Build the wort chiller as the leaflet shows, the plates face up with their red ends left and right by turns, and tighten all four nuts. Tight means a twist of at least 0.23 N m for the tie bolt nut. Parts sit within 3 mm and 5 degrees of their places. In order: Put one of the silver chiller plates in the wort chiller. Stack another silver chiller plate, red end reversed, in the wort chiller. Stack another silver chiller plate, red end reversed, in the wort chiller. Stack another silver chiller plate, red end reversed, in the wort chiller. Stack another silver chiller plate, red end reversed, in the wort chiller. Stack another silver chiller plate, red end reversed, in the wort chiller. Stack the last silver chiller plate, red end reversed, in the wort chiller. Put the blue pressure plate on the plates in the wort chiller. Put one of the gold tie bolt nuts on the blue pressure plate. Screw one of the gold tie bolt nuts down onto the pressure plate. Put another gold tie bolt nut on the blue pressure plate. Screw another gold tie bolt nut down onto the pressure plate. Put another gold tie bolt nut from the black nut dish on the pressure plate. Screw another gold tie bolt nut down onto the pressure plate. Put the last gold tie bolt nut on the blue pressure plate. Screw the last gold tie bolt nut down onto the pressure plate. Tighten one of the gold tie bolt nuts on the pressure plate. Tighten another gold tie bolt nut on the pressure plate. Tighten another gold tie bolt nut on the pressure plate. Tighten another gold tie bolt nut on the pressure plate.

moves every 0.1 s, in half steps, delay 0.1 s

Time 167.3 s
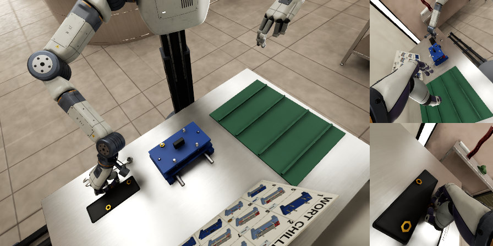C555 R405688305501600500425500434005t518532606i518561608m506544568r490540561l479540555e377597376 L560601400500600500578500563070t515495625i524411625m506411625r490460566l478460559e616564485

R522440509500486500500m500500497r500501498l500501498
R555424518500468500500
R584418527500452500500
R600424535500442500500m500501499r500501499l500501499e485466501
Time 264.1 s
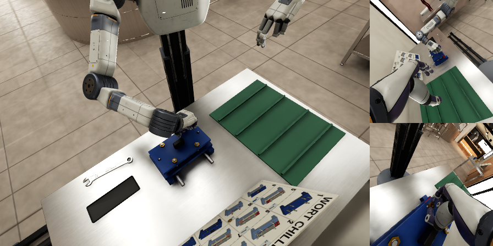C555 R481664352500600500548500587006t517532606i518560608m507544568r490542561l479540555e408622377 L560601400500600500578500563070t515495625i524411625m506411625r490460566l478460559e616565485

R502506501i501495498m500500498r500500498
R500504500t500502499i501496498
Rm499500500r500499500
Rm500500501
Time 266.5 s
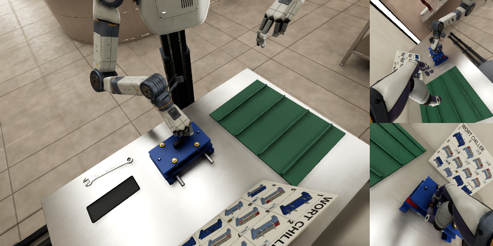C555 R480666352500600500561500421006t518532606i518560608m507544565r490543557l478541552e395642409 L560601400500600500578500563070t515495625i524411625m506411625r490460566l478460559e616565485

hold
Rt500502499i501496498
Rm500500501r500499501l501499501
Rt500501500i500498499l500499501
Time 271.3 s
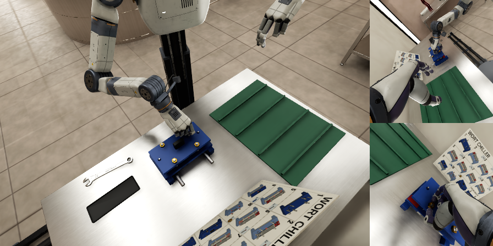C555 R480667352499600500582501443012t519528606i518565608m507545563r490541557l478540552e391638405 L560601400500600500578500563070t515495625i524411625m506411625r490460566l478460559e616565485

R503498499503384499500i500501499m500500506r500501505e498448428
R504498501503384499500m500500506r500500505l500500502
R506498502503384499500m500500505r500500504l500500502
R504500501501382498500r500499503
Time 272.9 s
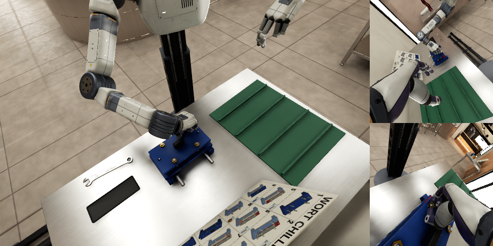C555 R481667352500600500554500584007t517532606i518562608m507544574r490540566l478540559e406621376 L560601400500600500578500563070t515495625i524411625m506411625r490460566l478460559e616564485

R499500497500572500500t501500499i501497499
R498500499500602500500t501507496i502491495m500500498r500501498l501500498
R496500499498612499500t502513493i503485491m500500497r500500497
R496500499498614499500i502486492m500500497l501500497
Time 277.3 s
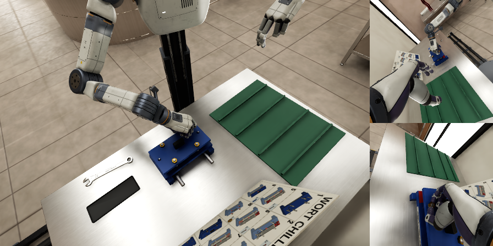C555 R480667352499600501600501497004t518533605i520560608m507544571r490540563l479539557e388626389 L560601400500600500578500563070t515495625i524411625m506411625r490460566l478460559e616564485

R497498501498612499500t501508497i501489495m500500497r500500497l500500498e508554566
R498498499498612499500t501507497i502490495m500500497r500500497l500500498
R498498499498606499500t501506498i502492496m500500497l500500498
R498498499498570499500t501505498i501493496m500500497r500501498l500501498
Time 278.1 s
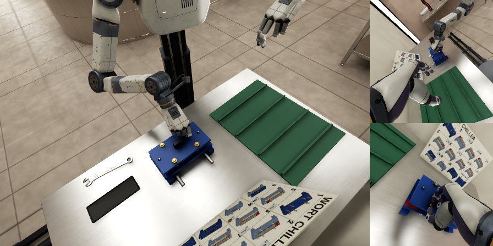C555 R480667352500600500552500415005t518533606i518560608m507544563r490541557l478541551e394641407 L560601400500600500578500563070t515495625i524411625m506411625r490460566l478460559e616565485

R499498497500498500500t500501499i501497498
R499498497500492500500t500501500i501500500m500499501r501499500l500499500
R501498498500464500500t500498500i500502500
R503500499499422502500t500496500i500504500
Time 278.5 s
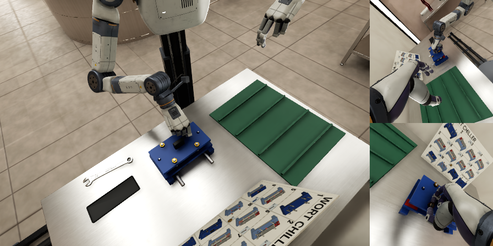C555 R480667352500600500556500417006t518532607i519561609m507544563r490541557l478541551e394640407 L560601400500600500578500563070t515495625i524411625m506411625r490460566l478460559e616564485

R503502499502394501500t499494499i499506499m500500503r500499502l501500501
R501502498502384501500t499495500m500500506r500499504l501499503
R500500500503384499500t499499500m500499507r499500507e494446435
R500498500501386498500m500500506r499501505l500499505
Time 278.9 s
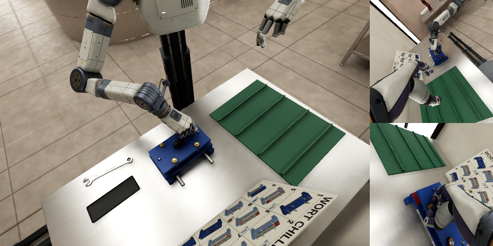C555 R480667352498600500597502475015t517526606i518567608m507544568r491539560l479540553e385629395 L560601400500600500578500563070t515495625i524411625m506411625r490460566l478460559e616564485

R504498501503386499500m500500504l500499504
R504500501503380499500i500499500m500500503r500500502l500500503
R503500503503378499500r500500502l500500502
R503500503503378499500r500500502
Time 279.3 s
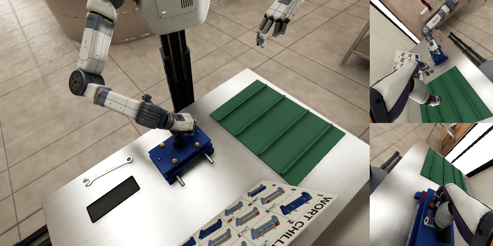C555 R480667352499600499585501553013t517527606i517567608m507543574r490540564l478539558e393622382 L560601400500600500578500563070t515495625i524411625m506411625r490460566l478460559e616564485

R501498503502396501500l500500502
R501498503502438501500
hold
hold
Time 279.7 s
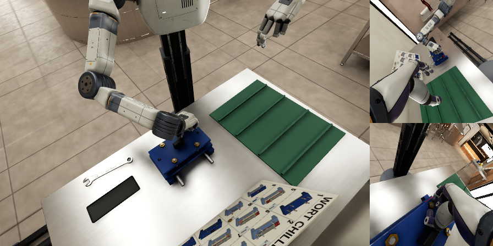C555 R481667352500600500542500591013t517527606i517566608m507543574r490540566l478539560e407618373 L560602400500600500578500563070t515495625i524411625m506411625r490460566l478460559e616564485

hold
Rt500503500i500496500
R500500500500504500500t500505500i500495500
R500500500500506500500i501495500
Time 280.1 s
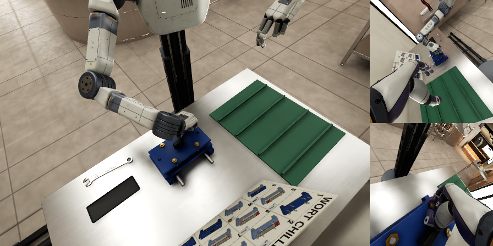C555 R481667352500600500542500591010t517529606i517564608m507543574r490540566l478539560e408618373 L560601400500600500578500563070t515495625i524411625m506411625r490460566l478460559e616564485

R500500500500516500500i500496500
R498500499500554500500t500502500i500499499
R498502499500594500500t501500499i501496498
R497502497500614500500t501507496i502490495m500500498r500500498l501500498
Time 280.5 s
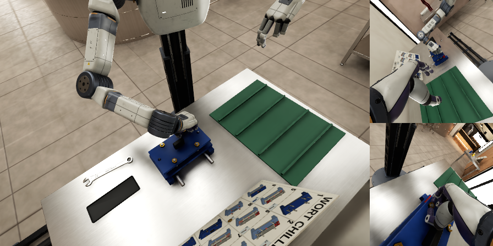C555 R481667352499600500564501577006t517532606i518562608m507543574r490540566l478539560e404619375 L560602400500600500578500563070t515495625i524411625m506411625r490460566l478460559e616564485

R497500497500618500500t502512493i503485492m500500497r500500497
R494500498500620500500t502512494m500500497r500500497l501501497
R496500501499616497500t501509495i502488493m500500497r500500497
R495500503499614497500t500508496i501489494m500500497r500500497l501500498e466534565
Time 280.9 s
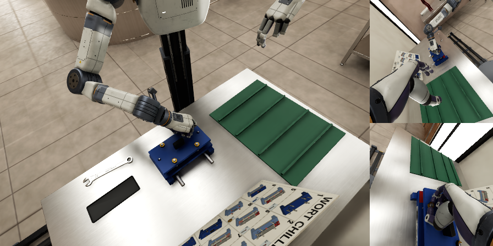C555 R481667352499600500600501506005t518533606i519561608m507543571r490540563l479540557e389624386 L560601400500600500578500563070t515495625i524411625m506411625r490460566l478460559e616564485

R497500503501616498500t500507497i501490495m500500497r500500497l500500498
R497500503500618500500t499506497m500500497r500500497l500500498
R497500501498616499500t499505497i501491495m500500497l500500498
R497500501498582499500m500500497r500501497l500501498
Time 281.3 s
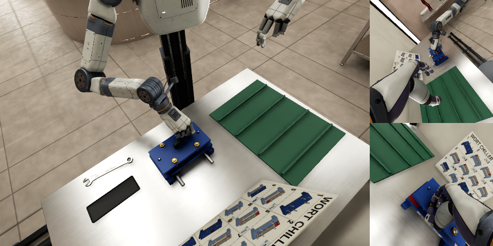C555 R480667352500600501573501432005t518533606i518561608m507543567r490540560l479540554e386632399 L560601400500600500578500563070t515495625i524411625m506411625r490460566l478460559e616564485

R500500500500538500500t500504498i502492496m500500497l500501498
Ri502492496m500501498l500501498
R500500500499502502500r500501499
R500500500i501493496m500501499l500501499
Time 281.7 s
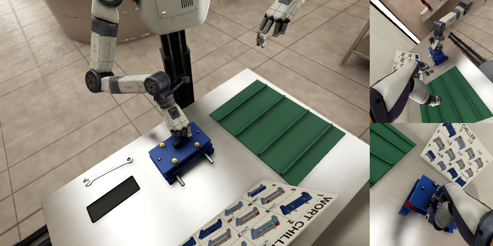C555 R480667352501600500552500415005t518533606i519561608m507544564r490541557l478541552e392639405 L560601400500600500578500563070t515495625i524411625m506411625r490460566l478460559e616564485

Rt499503498m500501499r500501499
R500500500500498500500t499502499i500496497
R500500500500492500500t500501500i500499500m500500501r500499500l500499500
R501500498500472500500t500498500i500502500m500499501r500499501
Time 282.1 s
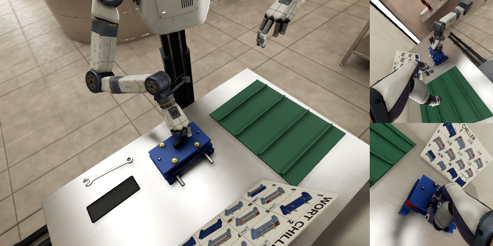C555 R480667352500600500553500415006t518533606i518561608m507545563r490542556l478542551e393639405 L560601400500600500578500563070t515495625i524411625m506411625r490460566l478460559e616564485

R503502499500432500500t500496500i500504500
R503502499502398501500t500495502i500505500
R501500498502384501500t500496500e465434434
R501498498501384498500t500499500m500499505r500500502l500500503
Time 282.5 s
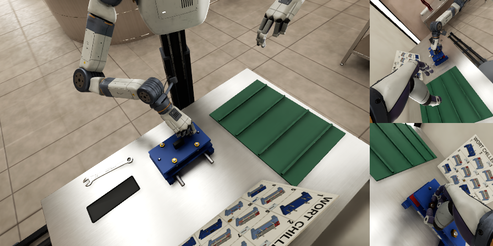C555 R480667352498600500588501452012t518528607i518565608m507544564r490541557l478541551e386631398 L560601400500600500578500563070t515495625i524411625m506411625r490460566l478460559e616564485

R503498499501386496500t499500499i499501499m500500506r500499506l501499503
R503498499501386498500m500500506l501499506
R504498501503382499500m500500506r500500503
R503500503503380499500r500500502l500499504
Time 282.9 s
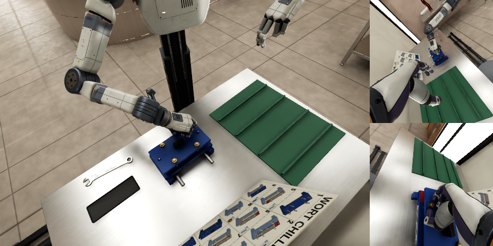C555 R480667352499600499595501530013t517528606i517567607m507544570r490540563l479540556e388622385 L560601400500600500578500563070t515495625i524411625m506411625r490460566l478460559e616564485

R503500503502378501500r500500502l500500502
R501498503502388501500
R502496501502428501500r500500502
hold
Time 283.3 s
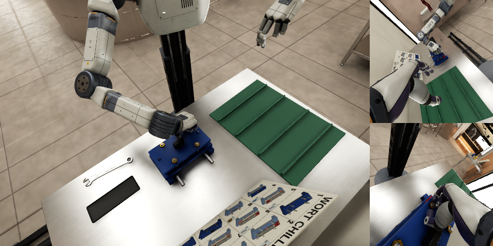C555 R481667352500600500547500588013t517528606i517567607m507543574r490540565l478539559e404618374 L560601400500600500578500563070t515495625i524411625m506411625r490460566l478460559e616564485

R499500502
hold
Rt500501500i500499500
Rt500505500i500495500
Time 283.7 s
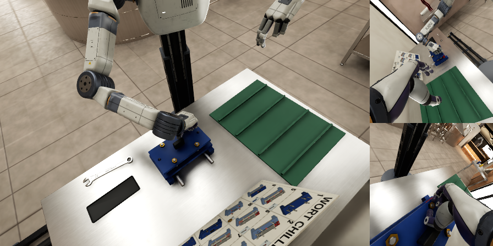C555 R481667353500600500542500591013t517528606i517567607m507543574r490540566l478540559e407617373 L559601400500600500578500563070t515495625i524411625m506411625r490460566l478460559e616564485

R500500500500502500500
R500500500500504500500i500495500
R500500500500508500500i500496500
R500500500500538500500t500499500i500499500
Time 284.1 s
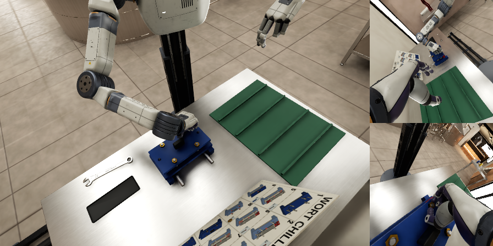C555 R481667353500600500543500590006t517532606i518562608m507543574r490540566l478540559e407617373 L560601400500600500578500563070t515495625i524411625m506411625r490460566l478460559e616564485

R499502497500582500500t501504497i501494496m500500499r500500499l500500499
R497502497500612500500t502512494i503488493m500500497r500500497l500500497
R494500498500622500500t502514493i503486492l501500497
R494500498498622499500t501512494i502487493m500500497r500500497
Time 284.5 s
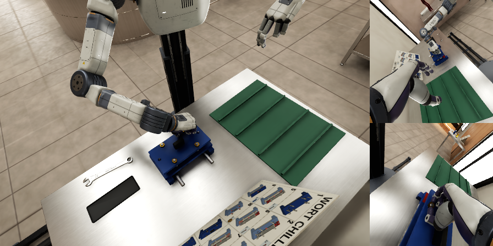C555 R481667352499600500586501551005t518532606i519561607m507543572r490540564l478540557e397620379 L560601400500600500578500563070t515495625i524411625m506411625r490460566l478460559e616564485

R496500501499620497500t501513494i501485493m500500497r500500497l501501498e442536574
R495500503499618497500t501511495i502487494m500500497l500500498e470552581
R497500503501618498500t500510496m500500497r500500497l500500498
R497502501500620500500t500508496i502489494m500500497r500500497l500500498e525566573
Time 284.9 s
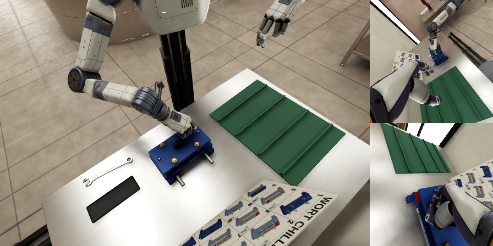C555 R480667352500600500596500471004t518533606i519561608m507543568r491540561l479540555e385627393 L560601400500600500578500563070t515495625i524411625m506411625r490460566l478460559e616564485

R499502502500620500500t500507496m500500497l500501498
R497500501500602500500t501507497i501490495m500500497r500501498l500501498
R498500499497560501500t501506497i502491495m500501498
Rt500506497r499501499l500501499
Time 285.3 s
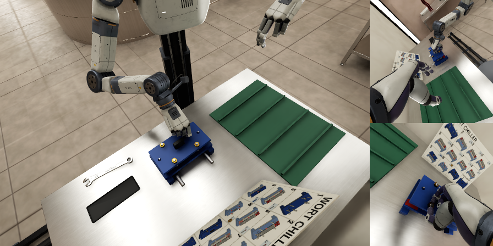C555 R480667352501600501551500414005t518533606i518561608m507543564r491540558l479541552e393640406 L560601400500600500578500563070t515495625i524411625m506411625r490460566l478460559e616565485

Rt500505498i501492496m500501499r499501499l500501499
Ri501493496
Rt500504498i501494497r500501499
R500500500502494501500t500502499i501498499r501500500
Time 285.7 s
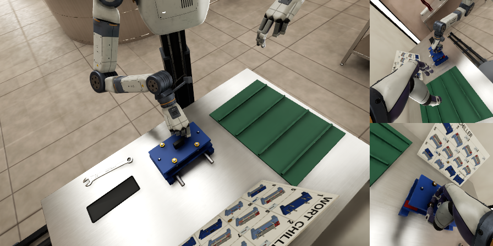C555 R480667352500600500547500412005t518533606i518560608m507545563r490541556l478542551e395641408 L560601400500600500578500563070t515495625i524411625m506411625r490460566l478460559e616564485

R500502500502484501500t500499500i500501500r500499501
R503502499500448500500t500496501i500503500
R503502499500408500500t499495501i499505500
R501500498500388500500t500496500
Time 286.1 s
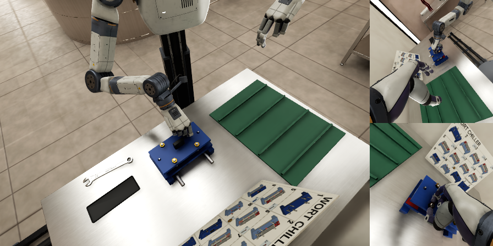C555 R480667352499600500567500426009t519530607i518563608m507545563r490540557l478542551e392639405 L560601400500600500578500563070t515495625i524411625m506411625r490460566l478460559e616564485

R501498498501382498500i500503500m500499504r500500502l500499501
R501498498503384499500t500500499m500499506r500500504l501498505e498448434
R503498499503384499500t499500500m500500506r500499504l500499503
R504498501503382499500i499500499m499500506r500500506l501498503
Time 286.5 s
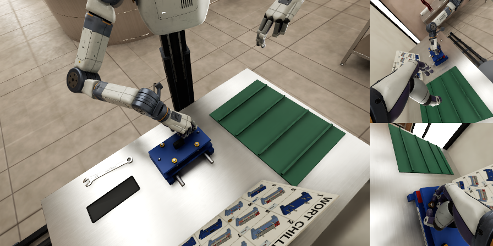C555 R480667352498600500600502497013t518527606i518566608m507544568r490540560l479540554e385626391 L559601400500600500578500563070t515495625i524411625m506411625r490460566l478460559e616564485

R504498501501380498500m499500505l501498503
R504498501501378498500m500500504
R503500503503378499500r500500502l500500502
R501498503502412501500
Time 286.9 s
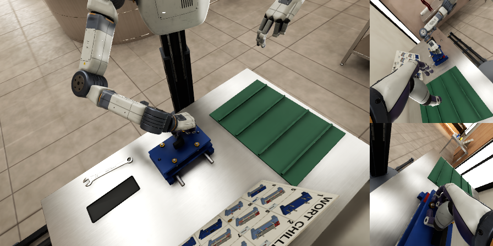C555 R481667352500600499569501572013t517527606i517567607m506544573r490540565l479538557e398621379 L560601400500600500578500563070t515495625i524411625m506411625r490460566l478460559e616564485

R502498501502456501500l500500501
Rl500500501
Rl500500501
hold
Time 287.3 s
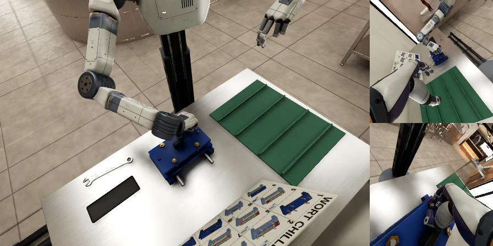C555 R481667352500600500545500589013t517527606i517567607m506544574r490540566l479538559e407618374 L560601400500600500578500563070t515495625i524411625m506411625r490460566l478460559e616564485

R500500500t500505500i500495500
hold
R500500500500504500500i500495500
R500500500500508500500t500502500i500496500
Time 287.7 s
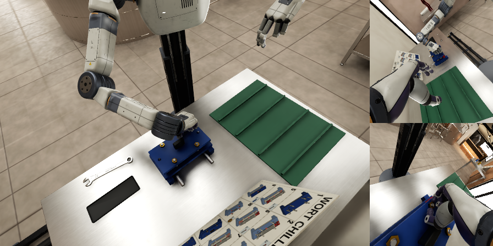C555 R481667352500600500545500589007t517531606i518563608m507544574r490540566l479539559e407618374 L560601400500600500578500563070t515495625i524411625m506411625r490460566l478460559e616564485

R498500499500522500500i500501500
R498502499500562500500t500498499i500498499
R498502499500600500500t501505497i502492496m500500498r500501498l500501499
R496500499500620500500t502512494i503486493m500500497r500500497l501500497
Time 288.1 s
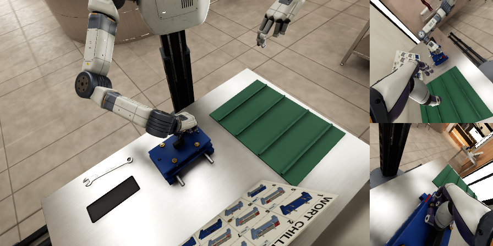C555 R481667352499600500569500572007t517531606i518562608m507544574r490540566l479539559e403620376 L560602400500600500578500563070t515495625i524411625m506411625r490460566l478460559e616565485

R496498499500622500500t502514494i503485492m500500497r500500497l501501497
R498498499499620497500i502485492m500500497r500500497e437526566
R498498499499618497500t502511495i501487493m500500497r500500497l501501498e464546579
R497498501499618497500t502510495i499488494m500500497r500500497l500500498
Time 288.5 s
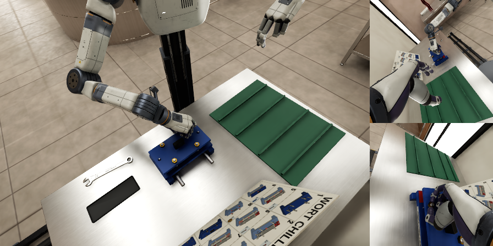C555 R480667352499600500600501496004t517533606i522560608m507544570r490540562l479540556e387624388 L560601400500600500578500563070t515495625i524411625m506411625r490460566l478460559e616565485

R497498501498618499500t502508496i498490495m500500497r500500497l500500498e518566580
R499500502498620499500t502507496i498491495m500500497r500500497l500500498
R498498499498616499500t501506497i499492496m500500497l500501498
R498498499498576499500t501505498i500493496m500500497r500501498l500501498
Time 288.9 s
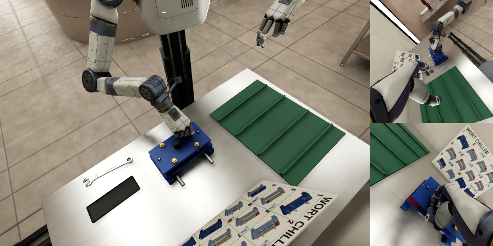C555 R480668352500600501565501424004t518533606i519560608m507544566r490540559l479540553e390637404 L560601400500600500578500563070t515495625i524411625m506411625r490460566l478460559e616564485

R499498497498532499500t500504498m500501498
Rm500501498l500501499
Rt500504498i501494497r499501499
Rt500503498
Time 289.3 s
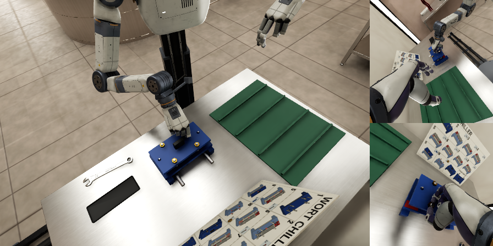C555 R480667352501600500546500411005t519533606i518560608m507545563r490541557l478541551e397643410 L560601400500600500578500563070t515495625i524411625m506411625r490460566l478460559e616564485

R501498498499498502500t500502499i501497498
R501498498500492500500t499500500i500499500m500500501r501499501
R501498498500464500500t500498500i500502500
R503498499500420500500t500496501i500504499
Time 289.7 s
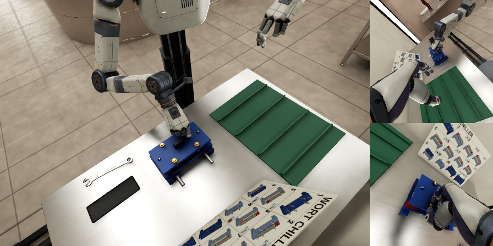C555 R480667352500600500550500414006t519532607i518561609m507545563r490541557l478542551e396642409 L560601400500600500578500563070t515495625i524411625m506411625r490460566l478460559e616564485

R503500499500390500500t499494501i499507499m500499503r500500502l500499502
R501500498502382501500t499496500i499505500m500499506r499500504l500499503
R501500498502380501500t499499499i499502500m500500506r500499504l501497504e486440426
R503500499501380498500m500500506r500500506l501499505
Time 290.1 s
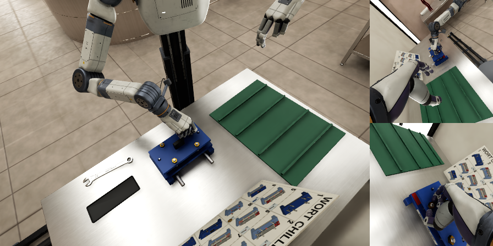C555 R480667352498600500595502469015t518526607i517567608m507544568r490540560l478541554e386631397 L559601400500600500578500563070t515495625i524411625m506411625r490460566l478460559e616564485

R504498501501378496500m500500505r500500504
R504498501503378499500r499500503l500500503
R503498503503376499500
R503500503502374501500r500500501l500500502
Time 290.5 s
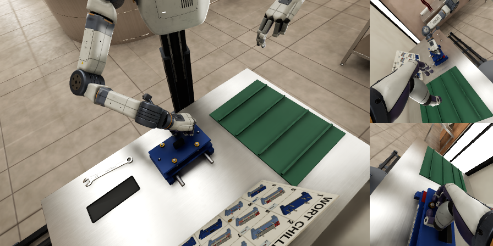C555 R481667352499600499586501550014t518527606i517567608m507544573r490540565l479539558e393623383 L560601400500600500578500563070t515495625i524411625m506411625r490460566l478460559e616564485

R501498503502390501500l500500501
R502498501502434501500
Rm500500501
hold
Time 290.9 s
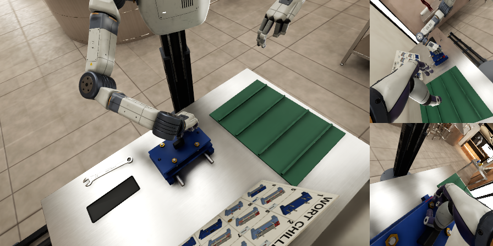C555 R481667352500600500542500591014t518527606i517567608m507544574r490540566l479539560e408619374 L560602400500600500578500563070t515495625i524411625m506411625r490460566l478460559e616564485

hold
R500500500500502500500t500503500i501496500
Rt500505500i501495500
R500500500500506500500i501495500
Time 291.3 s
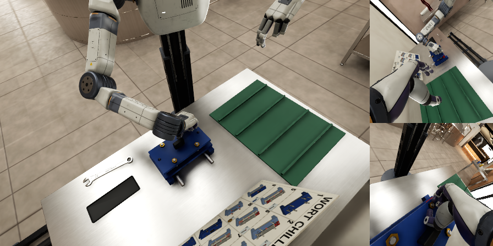C555 R481667352500600500542500591011t518529606i518565608m507544574r490540566l479539560e408618374 L560601400500600500578500563070t515495625i524411625m506411625r490460566l478460559e616564485

R499500502500516500500i500495500
R498500499500556500500i500499500
R499502497500596500500t500497500i500499499
R497502497500620500500t500504497i501493496m500500498r500500499l500500499
